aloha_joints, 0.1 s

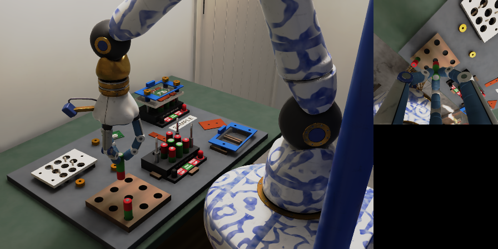R joints -36 14 -10 119 4 47 94, 394 172 150, 0 1 -100, 33 -94 -1, 11, tips 0 -13 145, 12 7 146, -13 7 145. Torso joints 516. Base. Camera -161 666 630, 53 -70 -48, -79 -61 2
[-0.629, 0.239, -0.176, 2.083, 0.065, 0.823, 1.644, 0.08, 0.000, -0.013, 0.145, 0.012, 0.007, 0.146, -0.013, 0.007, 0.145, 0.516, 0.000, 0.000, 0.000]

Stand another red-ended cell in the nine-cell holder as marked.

[-0.541, 0.191, -0.224, 2.082, 0.054, 0.885, 1.542, 0.00, 0.000, 0.004, 0.136, -0.011, -0.006, 0.130, 0.010, -0.006, 0.130, 0.516, 0.000, 0.000, 0.000]
